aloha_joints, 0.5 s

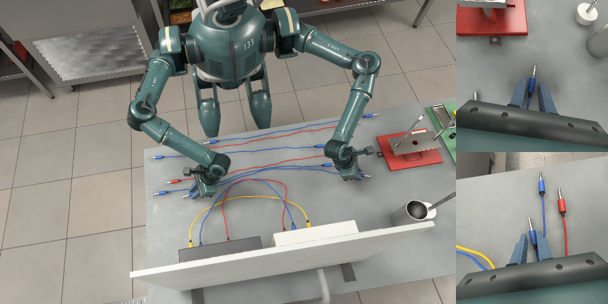R joints 99 22 -118 83 -100 95 -38, 527 -225 19, 8 -58 -81, -99 -15 1, 19. L joints 97 44 -115 83 -114 86 -64, 559 392 19, 16 55 -82, 96 -29 -1, 24. Torso joints 285. Base. Camera 949 -76 1125, -46 0 -89, 15 99 -7
[1.701, 0.765, -2.003, 1.447, -1.998, 1.502, -1.116, 0.22, 1.736, 0.382, -2.055, 1.455, -1.749, 1.663, -0.668, 0.17, 0.285, 0.000, 0.000, 0.000]

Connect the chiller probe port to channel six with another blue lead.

[1.690, 0.762, -2.002, 1.437, -1.997, 1.491, -1.117, 0.22, 1.724, 0.378, -2.059, 1.447, -1.757, 1.654, -0.665, 0.17, 0.285, 0.000, 0.000, 0.000]
